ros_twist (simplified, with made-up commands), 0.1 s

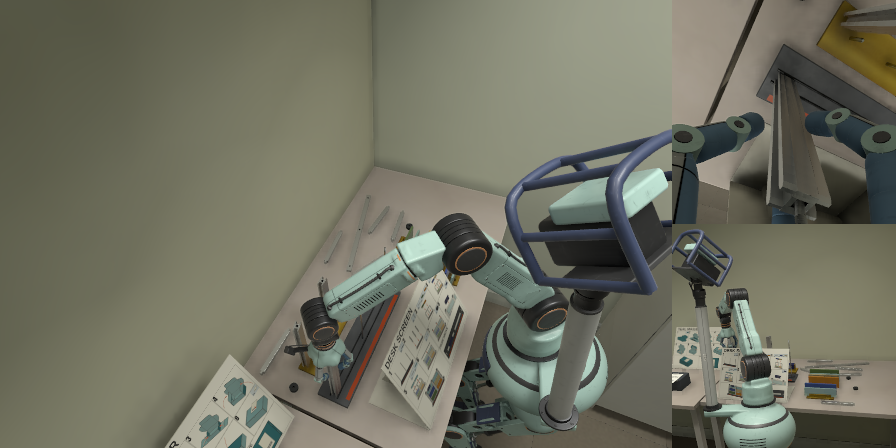R 465 259 189, 0 -4 -100, -18 -98 4, 39, tips 0 -26 147, 24 14 147, -24 14 147. Base. Camera 229 728 1266, 24 -65 -72, -96 -27 -8

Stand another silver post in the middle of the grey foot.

twist: {linear: {x: 0.000, y: 0.000, z: 0.049}, angular: {x: 0.00, y: 0.00, z: 0.00}}
gripper: {position: 0.038}
thumb: {thumb_x: 0.000, thumb_y: 0.000, thumb_z: 0.000}
index: {index_x: 0.000, index_y: 0.000, index_z: 0.000}
middle: {middle_x: 0.000, middle_y: 0.000, middle_z: 0.000}
cmd_vel: {linear: {x: 0.000, y: 0.000}, angular: {z: 0.00}}
